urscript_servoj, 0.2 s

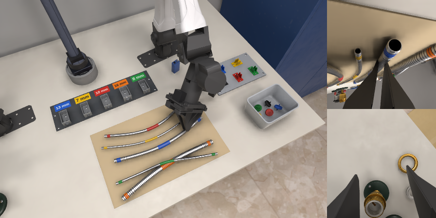R joints -26 -7 117 61 68 101, 356 -332 127, 29 27 -92, 80 -59 8, 75. L joints 10 -3 140 11 58 -69, 378 189 18, 36 -60 -72, 93 15 34, 10. Camera 600 -25 637, -44 26 -86, 53 85 -1
servoj([-0.4621, -0.1228, 2.0428, 1.0685, 1.1881, 1.7563]) # right
rq_move(0) # right
servoj([0.1729, -0.0484, 2.4414, 0.1858, 1.0165, -1.2009]) # left
rq_move(220) # left

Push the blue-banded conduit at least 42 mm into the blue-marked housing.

servoj([0.1732, -0.0462, 2.4414, 0.1800, 1.0146, -1.2009]) # left
rq_move(254) # left
